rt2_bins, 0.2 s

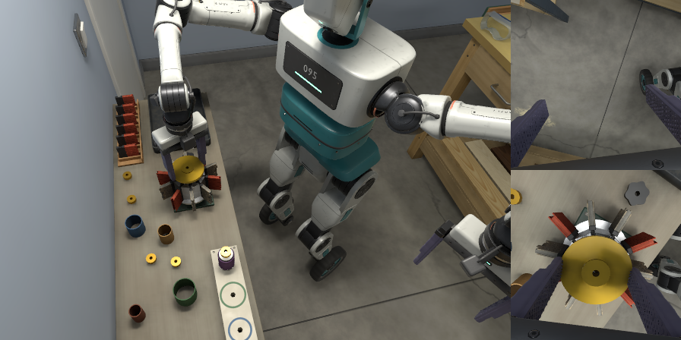R 485 -88 991, 0 0 -100, -100 3 0, 84. L 275 549 1127, 0 0 -100, 0 -100 0, 128. Base. Camera 739 494 1812, -39 -45 -80, -79 62 4

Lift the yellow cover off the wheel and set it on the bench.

0 129 136 143 128 128 125 108 128 128 128 128 128 128 0 128 128 128
